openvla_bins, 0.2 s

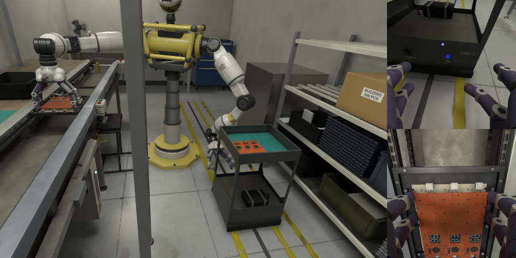R -830 -150 1363, -5 90 44, -98 4 -20, 170, tips 29 -99 236, 29 97 236, -29 97 236, -29 -99 235. L 231 325 1911, 19 85 -49, -96 4 -29, 201, tips 29 115 234, 29 -112 234, -29 -112 234, -29 46 235. Camera 1287, 5 -90 -44

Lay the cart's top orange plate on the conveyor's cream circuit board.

128 129 129 128 128 128 196 128 126 128 128 130 128 128 130 128 128 125 128 129 128 128 128 128 128 255 128 128 128 128 128 128 128 128 128 128 128 128
